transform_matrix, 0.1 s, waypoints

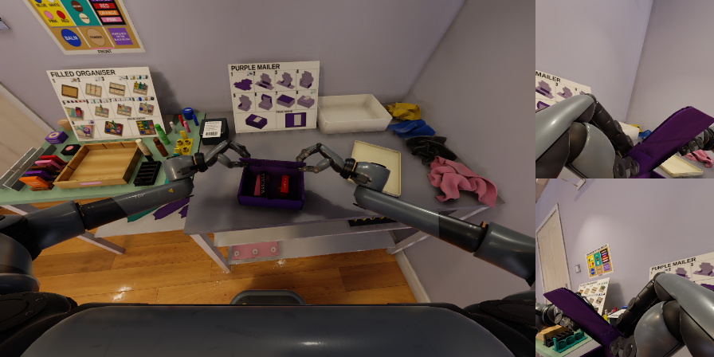R 515 -100 161, -4 91 -42, 82 27 51, 1, tips 17 30 122, 23 46 123, 6 47 125, -12 45 119. L 532 68 157, -14 -91 -38, -79 34 -51, 0, tips 17 -31 123, 23 -47 124, 6 -48 124, -13 -47 120. Base. Head 0 53. Camera 123 0 590, 61 0 -79, 0 -100 0
right matrix: -0.571 0.820 -0.036 0.515 0.329 0.269 0.905 -0.100 0.752 0.505 -0.423 0.161; gripper: 0.001; thumb: 0.017 0.030 0.122; index: 0.023 0.046 0.123; middle: 0.006 0.047 0.125; ring: -0.012 0.045 0.119
left matrix: -0.594 -0.792 -0.143 0.532 -0.232 0.338 -0.912 0.068 0.771 -0.508 -0.385 0.157; gripper: 0.000; thumb: 0.017 -0.031 0.123; index: 0.023 -0.047 0.124; middle: 0.006 -0.048 0.124; ring: -0.013 -0.047 0.120
base: 0.000 0.000 0.000
head: 0.000 0.919

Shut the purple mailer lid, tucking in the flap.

right matrix: -0.741 0.666 0.080 0.496 0.358 0.292 0.887 -0.100 0.568 0.686 -0.455 0.139; gripper: 0.000; thumb: 0.021 0.065 0.106; index: 0.022 0.027 0.112; middle: 0.006 0.033 0.115; ring: -0.012 0.042 0.117
left matrix: -0.769 -0.637 -0.046 0.513 -0.212 0.321 -0.923 0.070 0.603 -0.700 -0.382 0.137; thumb: 0.023 -0.070 0.102; index: 0.022 -0.031 0.116; middle: 0.006 -0.033 0.115; ring: -0.013 -0.041 0.117
base: 0.000 0.000 0.001
head: -0.003 0.920
